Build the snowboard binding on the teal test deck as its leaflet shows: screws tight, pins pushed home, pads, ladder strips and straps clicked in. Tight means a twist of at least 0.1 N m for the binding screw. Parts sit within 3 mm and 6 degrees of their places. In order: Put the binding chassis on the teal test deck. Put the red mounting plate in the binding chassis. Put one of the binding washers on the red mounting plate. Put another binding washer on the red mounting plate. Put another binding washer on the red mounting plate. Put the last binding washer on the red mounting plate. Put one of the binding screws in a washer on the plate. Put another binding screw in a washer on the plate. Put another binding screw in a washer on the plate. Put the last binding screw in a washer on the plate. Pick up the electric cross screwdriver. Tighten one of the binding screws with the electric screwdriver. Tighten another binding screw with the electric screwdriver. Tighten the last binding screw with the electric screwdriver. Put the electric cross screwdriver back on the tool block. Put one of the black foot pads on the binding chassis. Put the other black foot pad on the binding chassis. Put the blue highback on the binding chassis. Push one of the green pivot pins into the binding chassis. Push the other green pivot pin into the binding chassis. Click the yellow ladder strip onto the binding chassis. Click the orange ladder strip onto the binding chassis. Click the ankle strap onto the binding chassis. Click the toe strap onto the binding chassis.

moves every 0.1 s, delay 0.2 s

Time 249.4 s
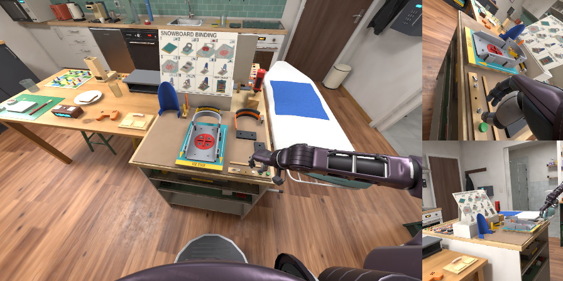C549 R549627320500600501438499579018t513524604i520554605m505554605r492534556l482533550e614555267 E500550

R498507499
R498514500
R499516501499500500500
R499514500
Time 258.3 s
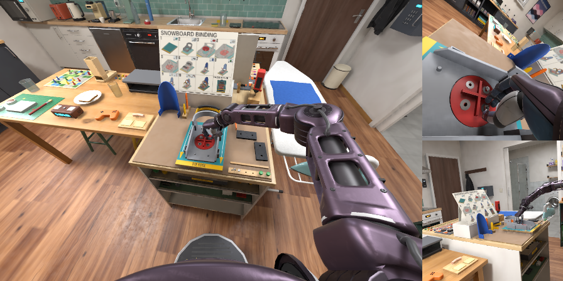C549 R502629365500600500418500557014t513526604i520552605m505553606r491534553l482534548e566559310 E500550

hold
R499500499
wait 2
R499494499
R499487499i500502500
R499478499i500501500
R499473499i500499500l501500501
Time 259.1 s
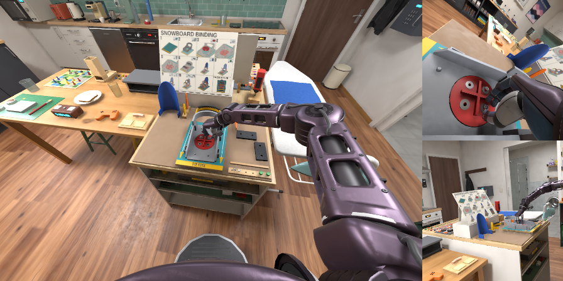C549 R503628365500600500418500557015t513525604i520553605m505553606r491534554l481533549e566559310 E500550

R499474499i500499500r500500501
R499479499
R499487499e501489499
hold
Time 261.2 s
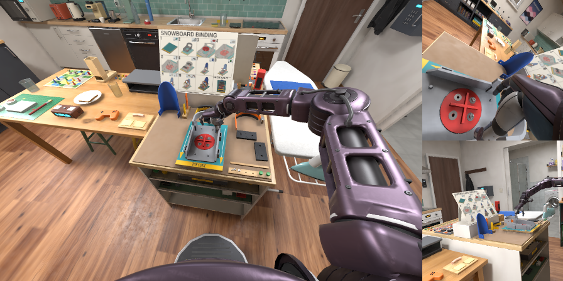C549 R502613364496600502421496561042t513501601i513574600m505537562r491534555l482533550e570549309 E500550

R507494490497506504500t501511495i501490496
R504497493498503502500t501509498i501490499
Rt501511499i501488500
R498499498500500500500t501508500i501495500
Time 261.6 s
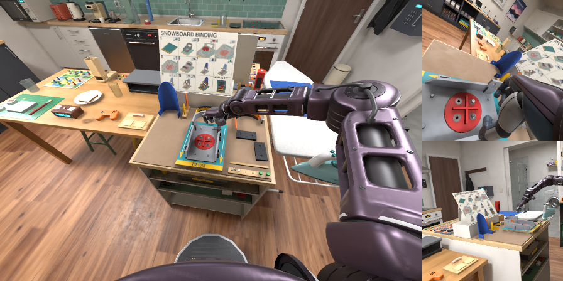C549 R505609361488599501429491569022t514515591i514563591m505537562r491534555l482533550e576544306 E500550

R498499499i501495500
Rt500504500
Rt499495500i500497499r500500499
R499500499t500496500i500498500r501500500 B495503491
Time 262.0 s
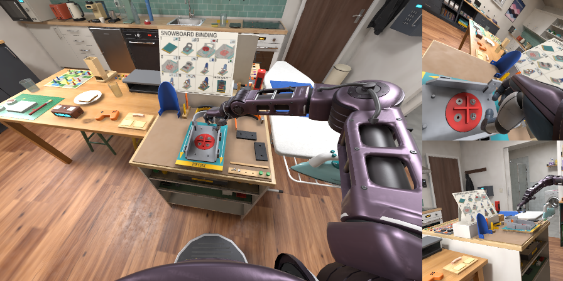C549 R505609360488599501429491570009t515524590i515555592m505536562r491534555l482533550e576543306 E500550

Rt500499500i500499500 B487509475
Ri500498500m500500499r500500499l500500499 B478515458
Rt500505500i500499500m500500501r499500500l500500501 B473518449
Rt500501499i500498499m501500500l501500500 B473518450
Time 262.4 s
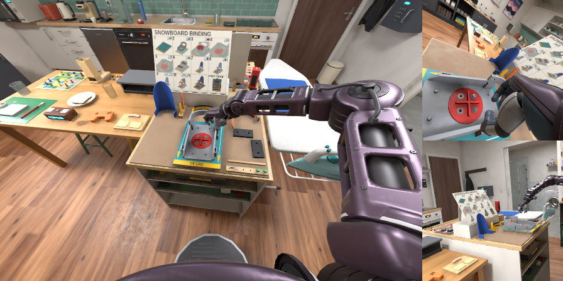C550 R504609359488599500429491570010t514522591i515552592m505536562r492534555l482533550e575543307 E500550

Rt500501500i500501500m500500501r500500501l500500501 B478514459
Rt500501499i500499499m500500499l500500499 B488507477
Ri500499500m500500498r500500498l500500498
hold
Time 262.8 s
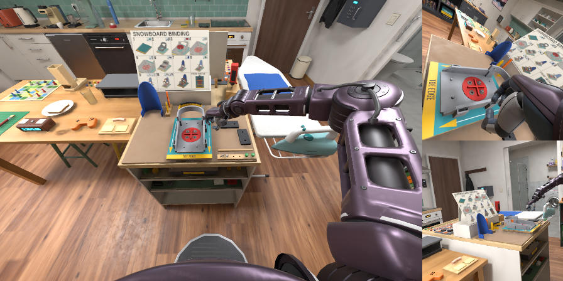C549 R505608361488599501429491570007t514525590i515552591m505536562r491534555l482533550e577544309 E500550

Rt500501501i500501501m500500501r500500501l500500501
Rr500500502
hold
hold
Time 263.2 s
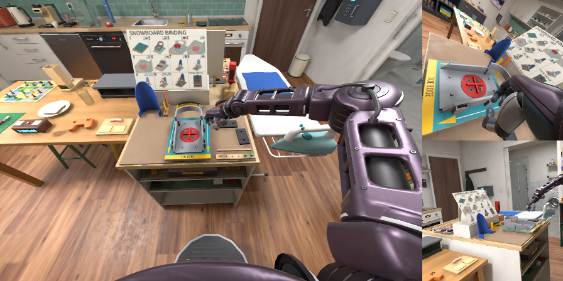C549 R505609360488599501429491570005t514526590i515551591m505536561r492534555l482533549e576544305 E500550

hold
R500501499500501500500
R502504495498504502500
R505508490496508505500
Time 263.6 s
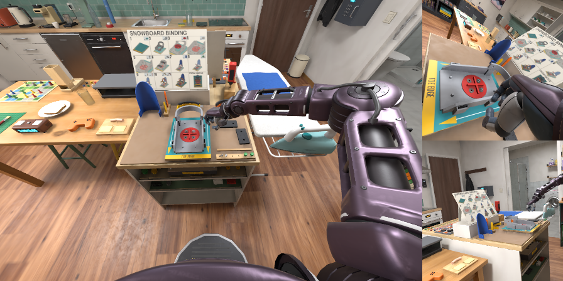C549 R505609360488599501429491570005t515527591i515552592m505536562r492534556l482533550e576544306 E500550

R508513487495512507500
R509516485494514507500
R509517484493515507500
R508517484493515508500
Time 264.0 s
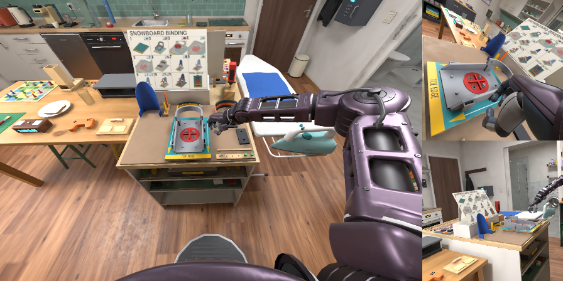C549 R507613356481598497440490579005t515527591i515552592m505536562r492534556l482533550e580545304 E500550

R509518484493515509500
R509518484493515508500
R509519484494515508500
R509520484494515508500
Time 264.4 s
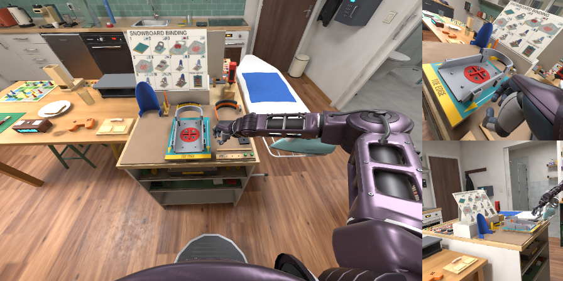C549 R511621349468594493460493591005t515527591i515552592m505536562r492534556l482533550e588555300 E500550

R508521486494513507500
R506522488495511506500
R503521492497507504500
R501518496
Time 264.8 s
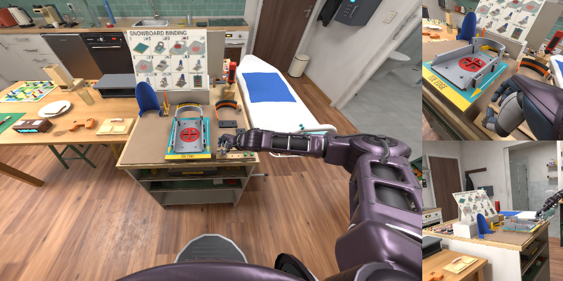C549 R515629343456589492480499598005t515527591i515552592m505536562r492534556l482533550e594567293 E500550

R499511499
hold
hold
hold
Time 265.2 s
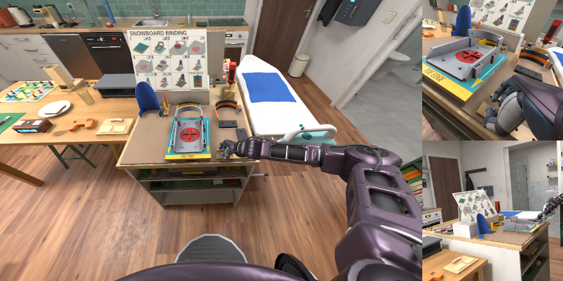C549 R515636342453588492484500599005t515527591i515552592m505536562r492534556l482533550e594574291 E500550

R499503499
R499507499e498502501
R499508499
R499505500
R499504500
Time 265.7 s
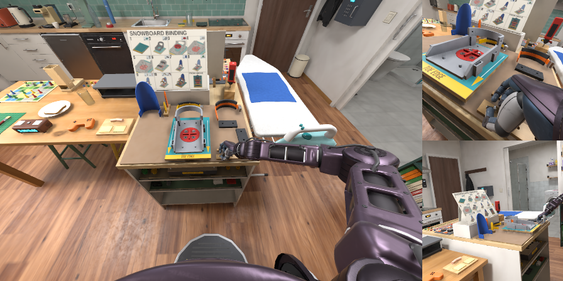C549 R515638342454588492484500599005t515527591i515552592m505536562r492534556l482533550e594574291 E500550

R499503499
R499502499
hold
hold
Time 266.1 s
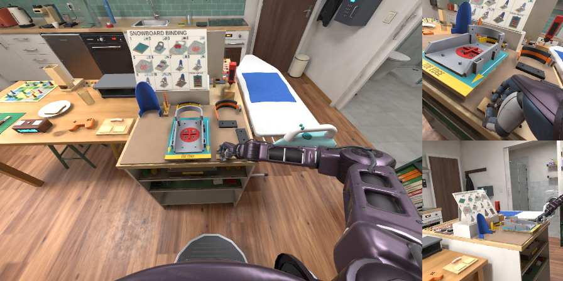C549 R515639342454588492484500599005t515527591i515552592m505536562r492534556l482533550e593575291 E500550

hold
hold
R500500499
R500501499
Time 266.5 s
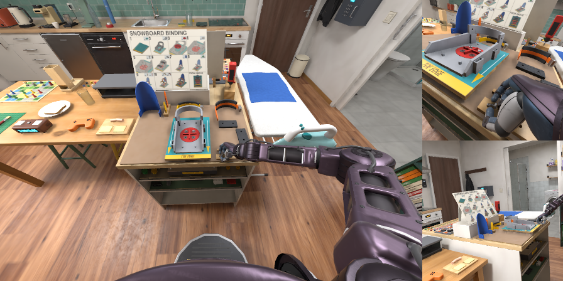C549 R515640342454588492484500599005t515527591i515552592m505536562r492534556l482533550e593576291 E500550

hold
hold
Rt500504500i501495500
hold
Ri500495500
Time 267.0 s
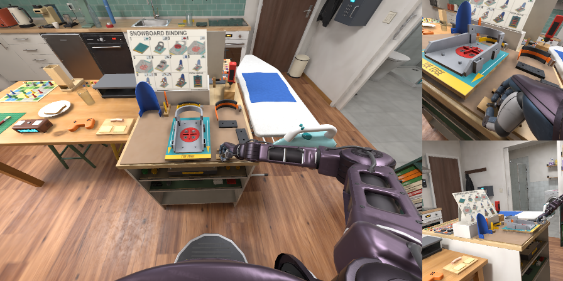C549 R515640342454588492484500599005t515527590i515552592m505536562r492534556l482533550e594576291 E500550

Rt499503500i500495500
Rt499503500i500495500
hold
Rt500500499i500499499
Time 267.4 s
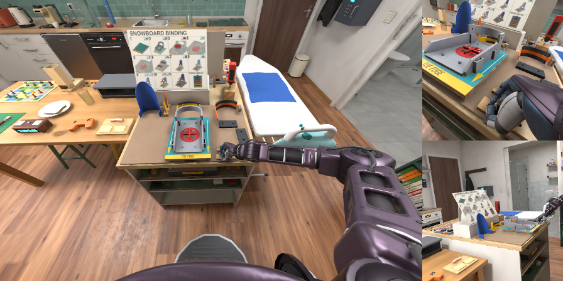C549 R515640342454588492484500599000t515531590i516546592m505536562r492534556l482533550e594576291 E500550

Rt501502498i501497497m500500498r500500498l501500498
Rt501503498i501496497m500500497
Rr500500497
Rt500503499i500497499m500500497l500500498
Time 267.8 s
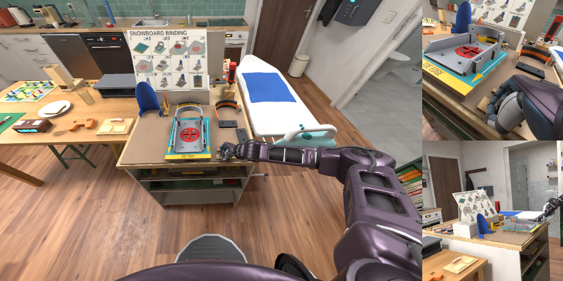C549 R515640342454588492484500599000t515531590i516545592m505536562r492534555l482533550e594576291 E500550

Rt500502500i500498500m500500497r500500498l500500498
Rr500500498
R499500499500500499500l500501499
R499500499501500497500t500502499i501498499r500501499l500501499
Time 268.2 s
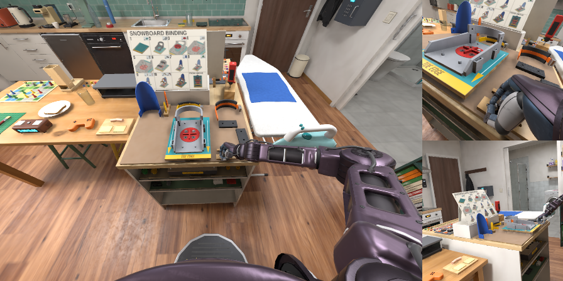C549 R515640342454588492484500599000t515532590i516544591m505536558r492534553l482533547e594576291 E500550

R498500499501500495500t500503498i501497498m500501499r500501499
R498499499501500494500t500504498i501496498r500501499l500500499
R499499499501500494500t500503499r500501498l500500499
R499499500502500494500t500502499i500497499r500500499
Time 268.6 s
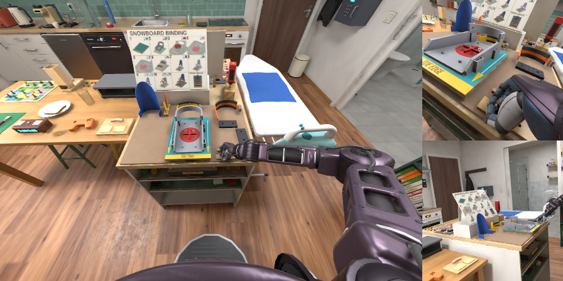C549 R515640342457590493484500599000t515532590i516544592m505537557r492534551l482534546e593575291 E500550

R499499500502500493500
R498499499501500493500m500500501r500500501l501500501
R498499499501500494500
R499499499501500494500
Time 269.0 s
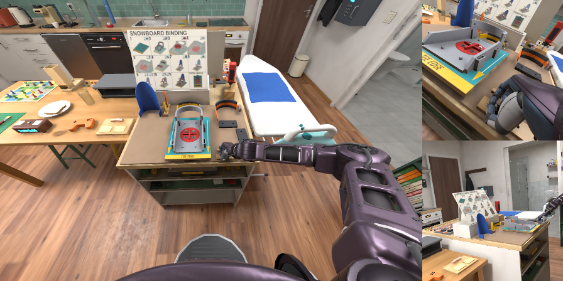C549 R515640342466594495484499599000t515531590i516544592m505537556r492535550l482534545e591575293 E500550

R499499499501500494500
hold
hold
hold
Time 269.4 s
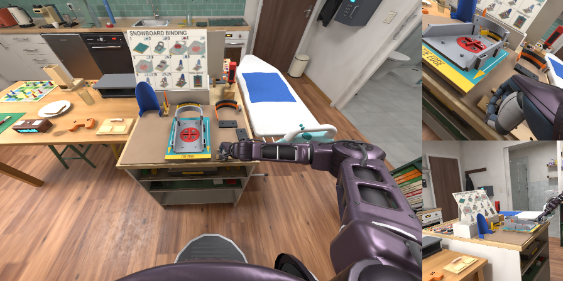C549 R516639342474596496484500599000t515531590i516544592m505537557r492535551l482534546e589574295 E500550

R499498500
R499497500
R499497499
R499497499
hold
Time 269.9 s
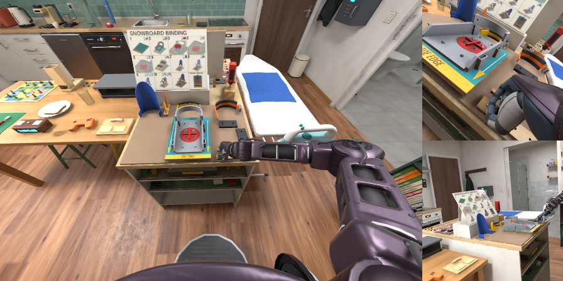C549 R515639342475597496484500599000t515531590i516544592m505537557r492535551l482534546e589574295 E500550

hold
hold
R499496499
R500492499501499499500e501492502
R500492499503497497500
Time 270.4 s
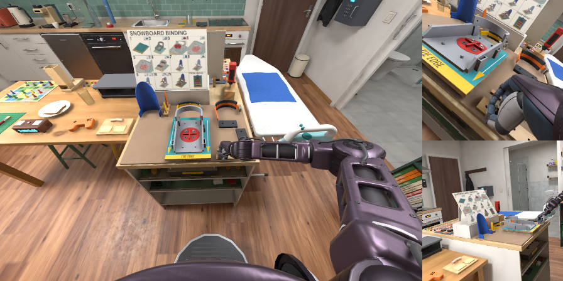C549 R515638342475597496484500599000t515531590i516544592m505537557r492535551l482534546e589573295 E500550

R500494500505494496500
R500496499507492495500
R501496499508491494500
R501496500508490493500
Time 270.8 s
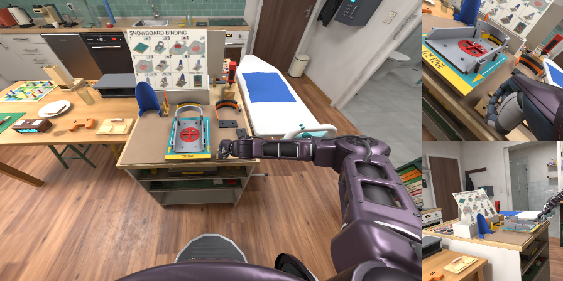C549 R516635342478598499479497598000t515531590i516544592m505537557r492535551l482534546e590570296 E500550

R501496500508490493500
R502497499509490493500
R504497499509490494500
R504497499509490494500
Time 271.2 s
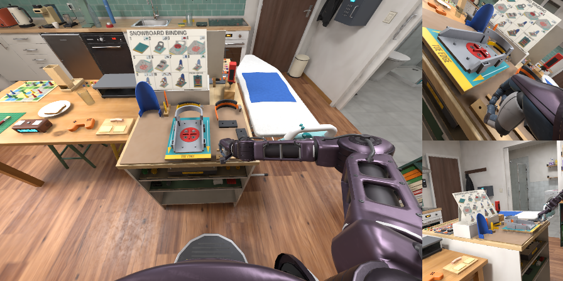C549 R517634342487599508465488593000t515531590i516544592m505537557r492535551l482534546e591569295 E500550

R504498499509490493500
R503499499508491493500
R503498499508491493500
R504498499509490493500
